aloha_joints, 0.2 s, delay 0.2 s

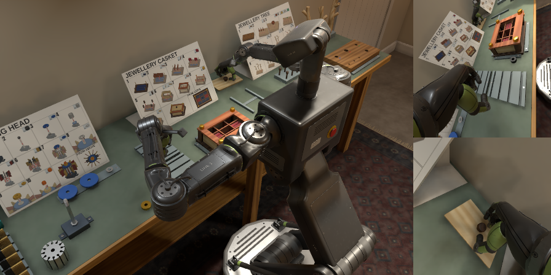R joints 75 31 -87 39 92 -40 -12, 699 -307 22, 1 -1 -100, 96 27 1, 26, tips 16 19 106, 16 76 107, 7 44 74, -10 40 66, -21 39 60. L joints 107 96 -106 124 105 -58 -26, 353 321 159, 0 -1 -100, -64 77 -1, 16, tips 17 -25 107, 18 -69 107, 6 -43 74, -10 -41 66, -21 -39 60. Torso joints 391. Base. Camera -510 877 1125, 56 -49 -67, -66 -75 -1
[1.875, 1.667, -1.851, 2.170, 1.829, -1.006, -0.447, 0.16, 0.017, -0.025, 0.107, 0.018, -0.069, 0.107, 0.006, -0.043, 0.074, -0.010, -0.041, 0.066, -0.021, -0.039, 0.060, 1.312, 0.549, -1.510, 0.681, 1.608, -0.701, -0.203, 0.27, 0.016, 0.019, 0.106, 0.016, 0.076, 0.107, 0.007, 0.044, 0.074, -0.010, 0.040, 0.066, -0.021, 0.039, 0.060, 0.391, 0.000, 0.000, 0.000]

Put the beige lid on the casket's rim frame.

[1.875, 1.668, -1.851, 2.170, 1.830, -1.006, -0.447, 0.17, 0.018, -0.025, 0.107, 0.018, -0.069, 0.107, 0.006, -0.044, 0.074, -0.010, -0.041, 0.066, -0.021, -0.039, 0.060, 1.297, 0.538, -1.504, 0.664, 1.609, -0.687, -0.214, 0.27, 0.016, 0.018, 0.106, 0.016, 0.076, 0.107, 0.007, 0.043, 0.074, -0.010, 0.040, 0.066, -0.021, 0.039, 0.060, 0.391, 0.000, 0.000, 0.000]
